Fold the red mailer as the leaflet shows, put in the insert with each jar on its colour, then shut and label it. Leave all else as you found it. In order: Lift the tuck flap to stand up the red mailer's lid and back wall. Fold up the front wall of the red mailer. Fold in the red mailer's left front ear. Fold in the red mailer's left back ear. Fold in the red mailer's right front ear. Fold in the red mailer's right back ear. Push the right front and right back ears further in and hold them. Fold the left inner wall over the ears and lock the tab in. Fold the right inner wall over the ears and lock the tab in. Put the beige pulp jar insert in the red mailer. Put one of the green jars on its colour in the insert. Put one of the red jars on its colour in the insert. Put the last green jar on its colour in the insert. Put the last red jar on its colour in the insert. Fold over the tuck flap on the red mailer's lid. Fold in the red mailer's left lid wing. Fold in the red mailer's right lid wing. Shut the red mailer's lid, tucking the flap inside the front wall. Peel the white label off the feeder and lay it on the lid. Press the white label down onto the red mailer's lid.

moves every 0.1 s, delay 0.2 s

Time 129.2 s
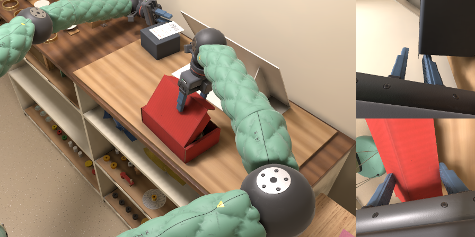C546 R512702453480598501576515563078e539632328 L494712582578494438517598512026e382676515

R498514498495500506490 L499497496500500500474
R499510498499500502490 L499497497
R499507498502500498490
R500505498504500496490
R499503498504500496490
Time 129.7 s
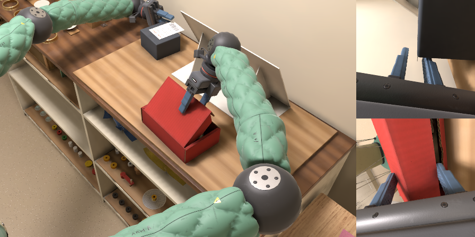C546 R511706453463592486571538559071e538641334 L495712581578494438517598512026e382675515

R499500499503500497495
hold
hold
R501503501 L497494496502500499500e517506494
R503507503501500499503 L496489495504500497500e512502496
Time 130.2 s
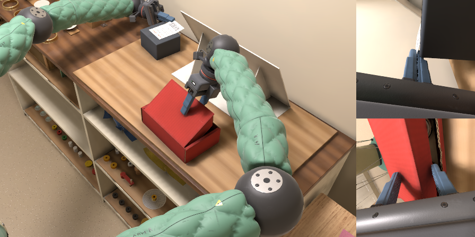C546 R512708453464593488572535560056e538641333 L496711581578493438517598511000e382675515

R503507503502500497500 L494484494504500495500e507500497
R502505501505500494500 L494483494504500495500e507503497
R501504500508500490500 L493481495505500494500
R501504500511501487500 L492481493505500493500
R501504500512501485500 L491480493505500493500
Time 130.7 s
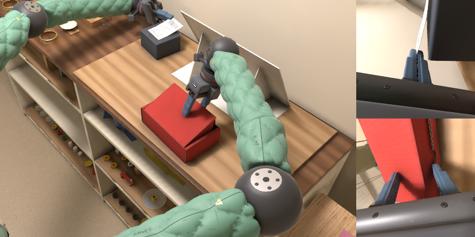C546 R513711455468594491573531561060e538642333 L494707580578492438523596516000e377670516

R502505500512500485500e501490493 L491479493505500494500
R501506500511499486500e500491496 L492476493
R501507499510500488500 L493474492
R500505498506500493500 L495474486498500502500
R500499498 L498479476497499504500
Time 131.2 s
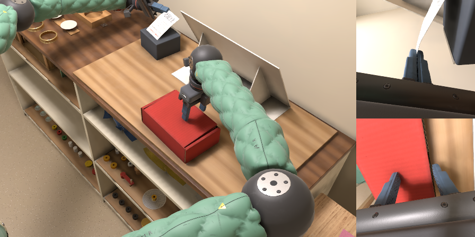C546 R514714456492599511576500565059e540634327 L490697577577489437533591524000e368665518

R500487498 L502487461498499504500
R497473497500500499481e498500506 L506495446499499503500e475493501
R485468490501501495500e494478502 L507498436499499503500e477494501
R472473481502501491460e491467501 L506498435499499503500e480497500
R462473476502501487476 L506499433499499503500e483499499
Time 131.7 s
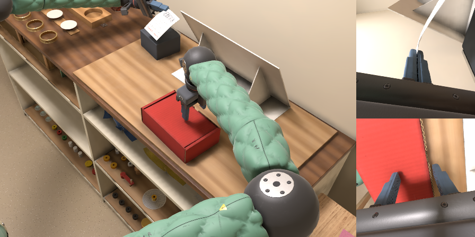C546 R514710455498599516576491564056e540631324 L491689561578491438528594521000e350658519

R459477474501501486481 L507500434499499503500e489500499
R463480477501501488500 L508500434499499503500e495500500
R472486481501501491500 L509501435499499503500e498502500
R485492489501501495500 L509501435499499503500e499503500
L509501433499499503500e501502500
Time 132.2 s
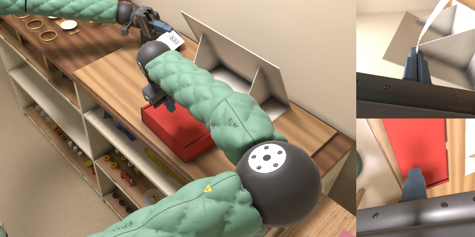C546 R496697444519596519574473562000e534610322 L495689527580493440522595520000e336655518

R500498498 L508500433498499503500e505503501
Re501506506 L507499434498499502500e507503501
L506499434499499502500
L506500439499499503500
L506499446499499502500
